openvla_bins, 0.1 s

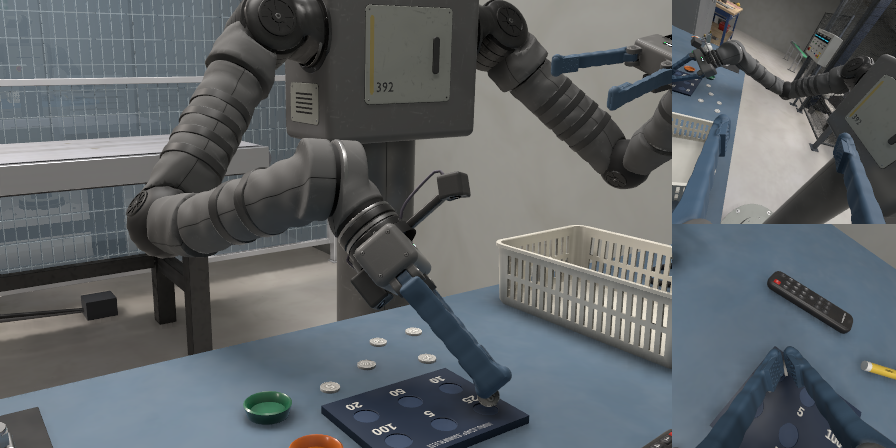R 140 140 614, 59 74 -32, -27 -19 -94, 1. L 371 -213 1005, -94 27 -20, -32 -52 79, 124. Camera 319, 0 -97 -23

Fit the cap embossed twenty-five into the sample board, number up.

127 129 129 128 128 128 0 128 128 128 128 128 128 255
